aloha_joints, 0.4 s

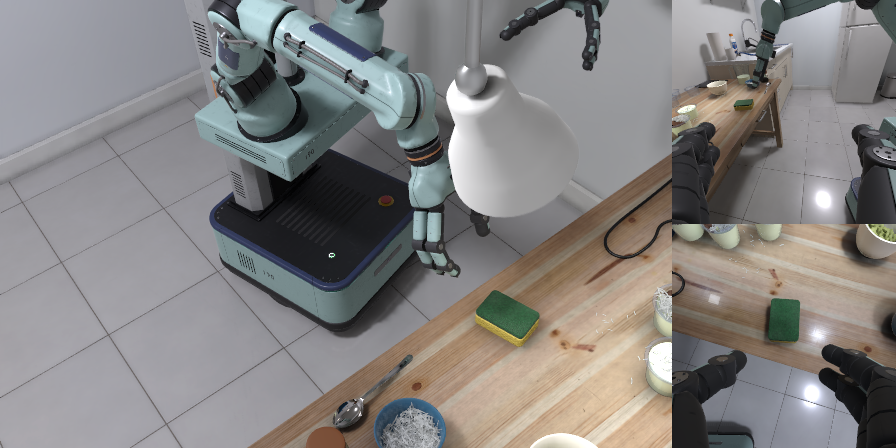R joints 13 29 9 72 -42 62 74, 753 -409 905, 42 -1 -91, -3 -100 0, 87, tips 0 -55 176, 15 53 178, -15 54 178. L joints -1 33 -11 80 24 103 -58, 641 96 987, -2 -95 -32, -100 3 -2, 152, tips 0 92 177, 15 -91 178, -15 -91 178. Torso joints 292. Camera 1174 -1157 1840, -48 51 -71, 78 62 -9
[-0.012, 0.579, -0.191, 1.403, 0.421, 1.789, -1.019, 1.00, 0.000, 0.092, 0.177, 0.015, -0.091, 0.178, -0.015, -0.091, 0.178, 0.232, 0.503, 0.149, 1.264, -0.732, 1.082, 1.300, 0.57, 0.000, -0.055, 0.176, 0.015, 0.053, 0.178, -0.015, 0.054, 0.178, 0.292]

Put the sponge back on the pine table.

done
